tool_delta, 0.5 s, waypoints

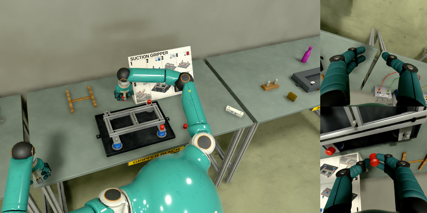R -145 1087 1119, -7 95 30, -98 -1 -22, 11, tips 0 -15 144, 12 13 146, -12 14 146. L -448 1044 570, -8 99 11, -79 0 -61, 38, tips 0 28 145, 12 -27 147, -12 -27 147. Base. Camera 1242, 4 72 70, 100 -6 0

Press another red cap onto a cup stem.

R530595516500500502489t500528485i500474486m500474486 L500500500500500500500t500500500i500500500m500500500 B500500500
